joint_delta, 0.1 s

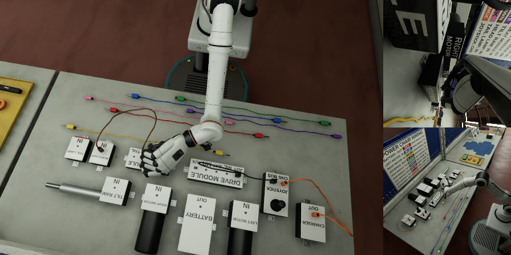R joints -6 48 90 98 -70 -87, 771 -169 905, -5 -88 -47, 97 -14 18, 0, tips 21 52 153, 27 82 156, 9 64 89, -14 61 79, -31 59 72. Torso joints 505. Base. Camera 968 47 1790, -37 -6 -93, -18 98 1

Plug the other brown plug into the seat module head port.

R501510500495497511500t506515493i502484491m500500500r500500500l501500500 B500500500
